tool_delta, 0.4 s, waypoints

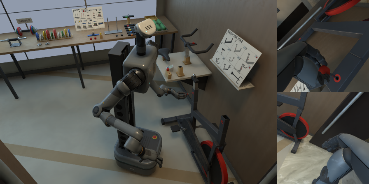R 46 1117 617, 0 100 0, 100 0 -3, 96, tips 17 -13 122, 29 106 123, 6 107 125, -18 107 121. L 421 1295 1409, 98 -2 21, -21 -8 97, 19, tips 17 -31 123, 25 -66 125, 6 -67 124, -14 -61 121. Base. Camera 2011, -2 66 75, 100 3 0

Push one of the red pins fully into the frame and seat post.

R500500500 L501503509501500500485t503482494i499512496m500506498r500500500 B500500500
